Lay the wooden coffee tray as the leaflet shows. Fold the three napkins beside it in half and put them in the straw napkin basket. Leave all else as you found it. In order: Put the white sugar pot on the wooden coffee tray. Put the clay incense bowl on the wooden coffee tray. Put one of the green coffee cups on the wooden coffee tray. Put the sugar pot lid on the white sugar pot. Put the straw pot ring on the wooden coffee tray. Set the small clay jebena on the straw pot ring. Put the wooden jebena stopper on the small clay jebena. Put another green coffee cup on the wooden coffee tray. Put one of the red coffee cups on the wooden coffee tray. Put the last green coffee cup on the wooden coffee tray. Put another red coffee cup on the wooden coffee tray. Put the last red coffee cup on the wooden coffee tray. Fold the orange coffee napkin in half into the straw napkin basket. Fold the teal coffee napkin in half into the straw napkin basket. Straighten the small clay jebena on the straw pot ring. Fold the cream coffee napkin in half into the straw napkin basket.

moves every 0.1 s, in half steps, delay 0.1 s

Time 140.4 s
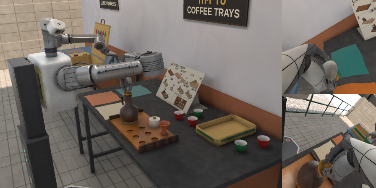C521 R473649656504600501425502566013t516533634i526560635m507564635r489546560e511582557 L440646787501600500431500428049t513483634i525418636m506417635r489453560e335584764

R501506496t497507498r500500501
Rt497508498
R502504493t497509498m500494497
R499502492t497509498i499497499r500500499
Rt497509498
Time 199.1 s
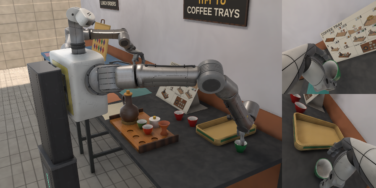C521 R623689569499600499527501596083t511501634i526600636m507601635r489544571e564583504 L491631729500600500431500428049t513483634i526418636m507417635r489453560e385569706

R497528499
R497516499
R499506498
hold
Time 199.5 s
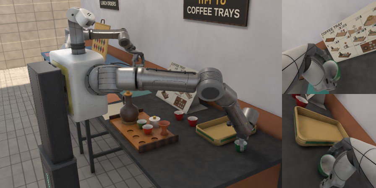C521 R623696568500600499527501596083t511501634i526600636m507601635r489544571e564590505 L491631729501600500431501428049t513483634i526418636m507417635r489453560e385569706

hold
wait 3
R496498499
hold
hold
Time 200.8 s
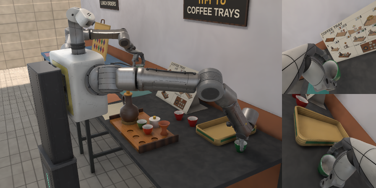C521 R623696569500600499527501596075t511505634i526596636m507596635r489544571e564590505 L491631729500600500431500428049t513483634i526418636m507417635r489453560e385569706

Rt501504500i500496500m500495500
Rt501504500i500496500m500495500
Rt501504500i500495500m500495500
Rt501505500i500495500m500495500
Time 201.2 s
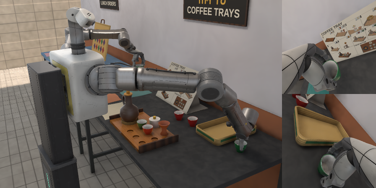C521 R623696569500600499527501596064t512510634i526591636m507589635r489544571e564590505 L491631729500600500431500428049t513483634i526418636m507417635r489453560e385569706

Rt501505500i500495500m500495500
Rt501504500i500495500m500495500
Rt501504500i500495500m500495500
Rt501504500i500495500m500499500
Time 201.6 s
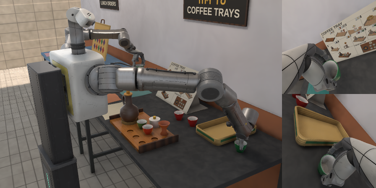C521 R623696569500600499527501596053t513515634i526585636m507584635r489544571e564590505 L491631729500600500431500428049t513483634i526418636m507417635r489453560e385569706

Rt500499500i500495500m500501500
Rt500502500i500499500m500499500
Rt500507499i499498499m500496499r500500499
Rt501511499i499497499m500495499r500500497
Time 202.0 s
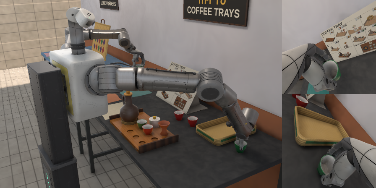C521 R623696569500600499527501596052t513514634i526582636m507583635r489544571e564590505 L491631729500600500431500428049t513483634i526418636m507417635r489453560e385569706

Rt501510499
Rt500509499i500495499m500495499r500500497
Rt500509499r500500497
Rt500509499i500495500r500500497
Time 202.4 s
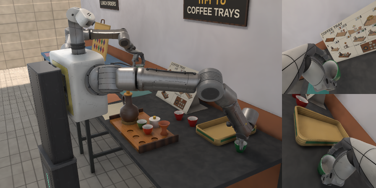C521 R623696569500600499527501596050t513516634i526582635m507583635r489544567e564590505 L491631729500600500431500428049t513483634i526418636m507417635r489453560e385569706

Rt500509499r500500497
Rt500509499r500501497
Rt500509499r500501497
hold
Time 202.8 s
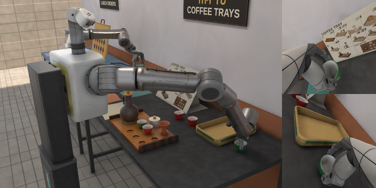C521 R623696569500600499527501596050t513516634i526582636m507583635r489544564e564590505 L491631729500600500431500428049t513483634i526418636m507417635r489453560e385569706

R497488499t500509499r500501498
R497474497
R494454496500498500500
R494436496500494500500t500509499r500501499e499460484
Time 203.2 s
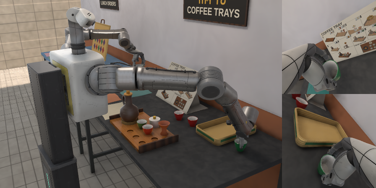C521 R623693568500600499527501596050t513516634i526582636m507583635r489545561e564588504 L491631729500600500431500428049t513483634i526418636m507417635r489453560e385569706

R491420497502492499500e496460476
R484412495503490501500e494458470
R470414499501484502500e490454472
R449424506500476500500e492458477
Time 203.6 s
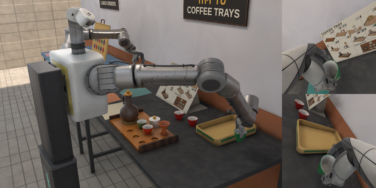C521 R621677568500600500521500598050t513516634i526582636m507583635r489546560e563578498 L491631729500600500431500428049t513483634i526418636m507417635r489453560e385568706

R433448514501470502500
R424466519501468502500
R418484519499468503500
R418492519499466503500 Lt502490499i498505500m500504500
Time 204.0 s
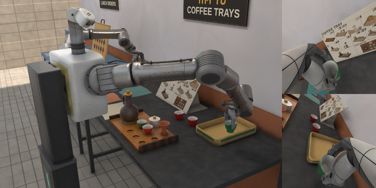C521 R607667571501600500500500600050t513516634i526582636m507583635r489546560e561570493 L491631729500600500431500428049t513483634i526418636m507417635r489453560e385569706

R417496522501466502500
R417496522501466502500
R417496522501468502500
R417496522501468502500
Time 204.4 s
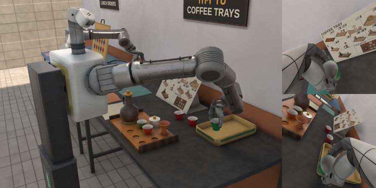C521 R590666576500600500476500597050t513516634i526582636m507583635r489546560e560567492 L491631729500600500431500428049t513483634i525418636m507417636r489453560e386569706

R418498521500466500500
R418496521500466500500
R418496521501468502500
R418496519501468502500
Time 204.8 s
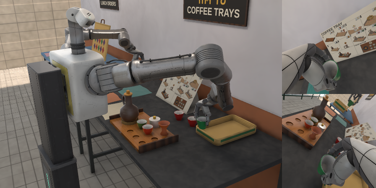C521 R573666581501600500453500588050t513516634i526582636m507583635r489546560e560565495 L491631729500600500431500428049t513483634i525418636m507417636r489453560e386569706

R418498519499468503500
R418496521498468501500
R418496521500468500500
R418496521501466502500e505492547
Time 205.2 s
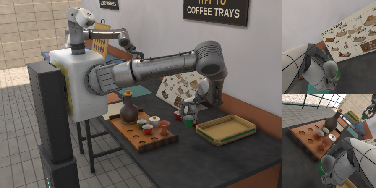C521 R556666585501600500434501575050t513516634i526582636m507583635r489546560e561563501 L491631729500600500431500428049t513483634i525418636m507417636r489453560e386569706

R418496521501466502500
R418496521500468500500
R418496519500468500500
R420496519501468502500
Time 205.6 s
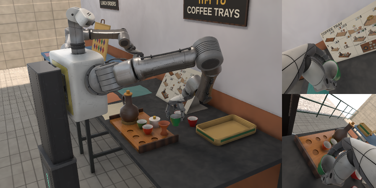C521 R539665590501600500418501557050t513516634i526582636m507583635r489546560e562561510 L491631729500600500431500428049t513483634i525418636m507417636r489453560e386569706

R418496519501468502500
R418496519500468500500
R420504520500468500500
R424518519501470502500
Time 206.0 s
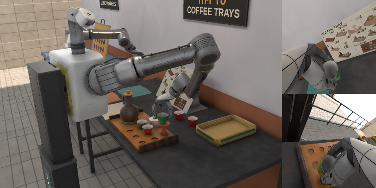C521 R522665595501600500407501536050t513516634i526582636m507583635r489546560e562560523 L491631729500600500431500428049t513483634i525418636m507417636r489453560e386569706

R441542513501476502500
R470570504
R491580499500496500500
R501572496
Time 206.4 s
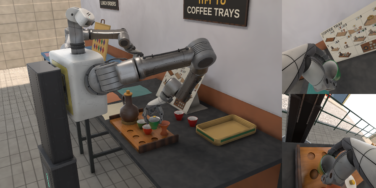C521 R511676597500600500403500523050t513516634i526582636m507583635r489546560e561567535 L490631730501600500431500428049t513483634i525418636m507417636r489453560e386569706

R501556496
R499542496
R499526498
hold
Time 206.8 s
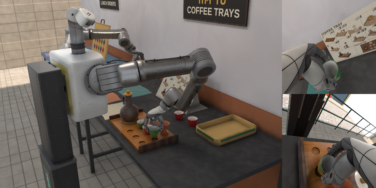C521 R512688597500600500403500522050t513516634i526582636m507583635r489546560e562577538 L491631729501600500431501428049t513483634i525418636m507417636r489453560e386568706

hold
hold
R499498496
Lt502491499i500505499m500505499
hold
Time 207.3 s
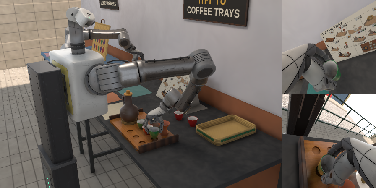C521 R512689597500600500403500522050t513516634i526582636m507583635r489546560e562578539 L490631730501600500431500428049t513483634i525418636m507417636r489453560e385569706

R501498496
hold
hold
hold
R499500498
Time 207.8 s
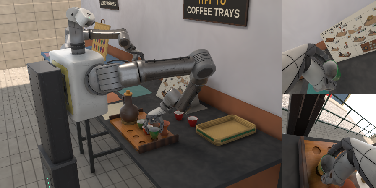C521 R512689597500600500403500522050t513516634i526582636m507583635r489546560e562578538 L491631730501600500431500428049t513483634i526418636m507417636r489453560e386569706

R497504499499500498500
R497506499
R497508499
R499508498
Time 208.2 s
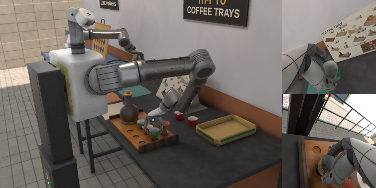C521 R512690597501600499403501522050t513516634i526582636m507583635r489546560e562579540 L490631730501600500431500428049t513483634i526418636m507417636r489453560e386569706

R499508498
R499508498
R499510496
R499510496
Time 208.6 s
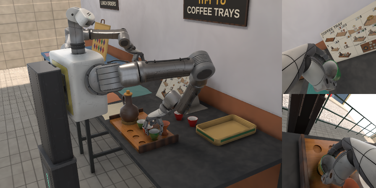C521 R512692597501600499403501523050t513516634i526582636m507583635r489546560e562581540 L491631730501600500431500428049t513483634i526418636m507417636r489453560e386569706

R499510496
R499506498
R499498498
hold
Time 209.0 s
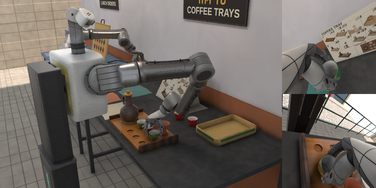C521 R511693597501600499403501522050t513516634i526582636m507582635r489546560e562582540 L490631729501600500431501428049t513483634i526418636m507417636r489453560e386568706

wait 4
Rt500509499
Rt500504500i500498500m500498500
Rt500499500i500501500m500501500
hold
Ri500501500m500501500
Rt500499500i500501500m500501500
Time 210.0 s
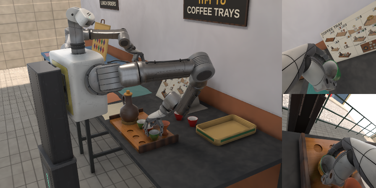C521 R512693597501600499403501522054t513514634i526584636m507584635r489546560e562582540 L490631730501600500431500428049t513483634i526418636m507417636r489453560e386569706

Ri500502500m500502500
Rt499495500i500506500m500506500r500499501
Rt499492500i500510500m500509500r500498505
Rt498491500i500511500m500511500r500497507
Rt499495500r500498507
Rm499504500r500499506
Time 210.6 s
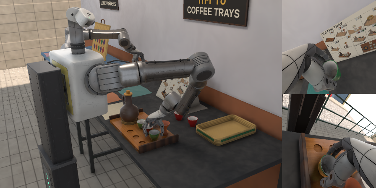C521 R511693597501600499403501522073t511506634i526595636m507595635r489544566e562582540 L490631730501600500431500428049t513483634i526418636m507417636r489453560e386569706

Ri499501500r500500504
hold
hold
R499482496
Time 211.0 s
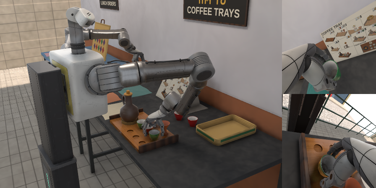C521 R511693597501600499403501522076t511505634i525597636m507597635r489543571e562582540 L490631730501600500431500428049t513483634i526418636m507417636r489453560e386569706

R499464496
R499444498
R502428499
R503412501500502500500
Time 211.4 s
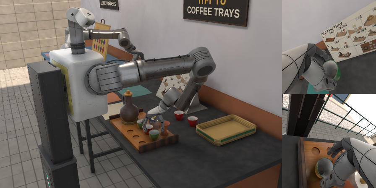C521 R512685597501600500403501523076t511505634i525597636m507597635r489543571e562576539 L491631730501600500431500428049t513483634i526418636m507417636r489453560e386569706

R508412510500506500500
R522438535500516500500
R539468559500528500500
R548490573501532502500
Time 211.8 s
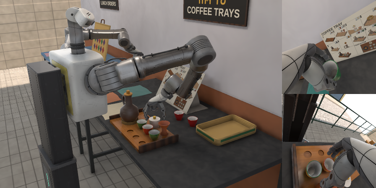C521 R515670603501600500405501530076t511505634i525597636m507597635r489543571e561564536 L490631729501600500431501428049t513483634i526418636m507417636r489453560e386569706

R551502576503534501500
R550506574502534499500
R548506573501534497500
R548506575502534499500
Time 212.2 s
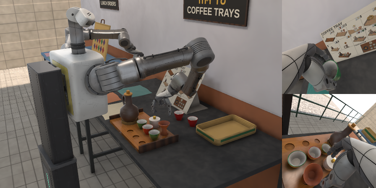C521 R526670619500600499415501553076t511505634i525597636m506597635r489543571e560567540 L491631730500600500431500428049t513483634i526418636m507417636r489453560e386569706

R548506575502534499500
R550506574502536499500
R548506575503536497500
R548506575503534497500
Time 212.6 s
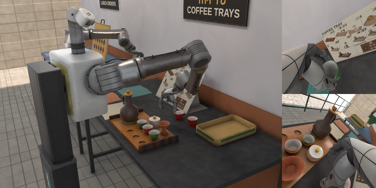C521 R536671635500600499431501572076t511505634i525597636m506597635r489543571e558570548 L490631730501600500431501428049t513483634i526418636m507417636r489453560e385568706

R548506575502534499500
R550506574502534499500
R549506572501534497500
R543506564503530497500
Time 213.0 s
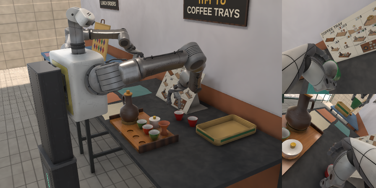C521 R546673651500600499450501587076t511505634i525597636m506597635r489543571e555574557 L490631730501600500431501428049t513483634i526418636m507417636r489453560e385568706

R535504554503526497500
R525502538501518497500
R517500526502512499500
R508500512502508499500
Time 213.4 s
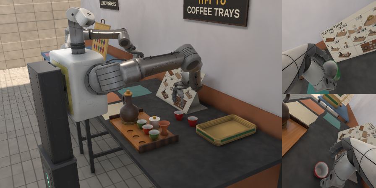C521 R553673662500600499465501594076t511505634i525597636m506597635r489543571e551578566 L491631730501600500431500428049t513483634i526418636m507417636r489453560e385568706

hold
hold
hold
R500508500t499496500i500504500m500504500
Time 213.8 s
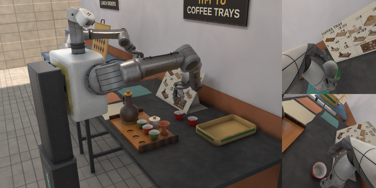C521 R554674663500600500468500595076t511505634i525597636m506597635r489543571e550579567 L490631729501600500431501428049t513483634i526418636m507417636r489453560e385568706

R499522504
R501536508
R499546511502498499500t500499500
R501554510
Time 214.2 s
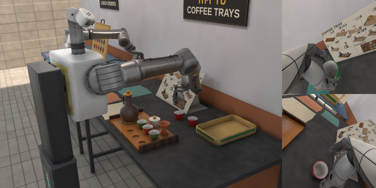C521 R554679665500600500468500595083t511501634i525600636m507600635r489543571e549583568 L490631730501600500431500428049t513483634i526418636m507417636r489453560e385568706

R500562506
R499556503
R497546499
R499534496
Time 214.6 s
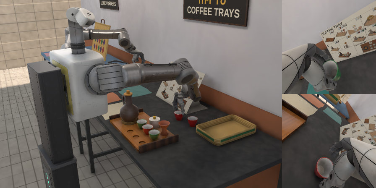C521 R554692667500600500467500594083t511501634i525600636m507601635r489543571e547596571 L491631730501600500431500428049t513483634i526418636m507417636r489453560e385568706

R501522496
R498510494
hold
R499498496
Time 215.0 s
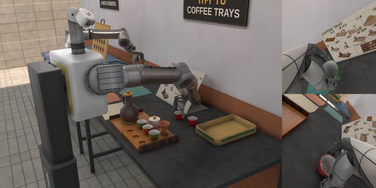C521 R554696667500600501467500594083t510501634i525600636m507601635r489543571e545601572 L490631730501600500431500428049t513483634i526418636m507417636r489453560e385568706

hold
Rt500502500m500498500
Rt501505500i500497500m500495500 Lt503491499m500505498
Lt503491499
Rt501505500i500497500m500495500 Lt503490499
Rt501505500i500497500m500495500 Lt503490499
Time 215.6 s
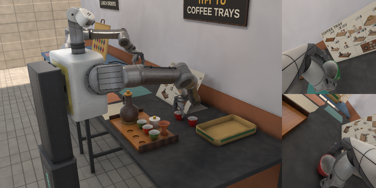C521 R554696667500600501467500594075t511505634i525598636m506596635r489543571e545601572 L490631730501600500431500428049t513483634i526419636m507418635r489453560e385568706

Rt501505500i500497500m500495500 Lt503490499
Rt501505500i500496500m500495500 Lt503490499
Rt501504500i500496500m500495500 Lt503490499
Rt501504500i500496500m500495500 Lt503490499
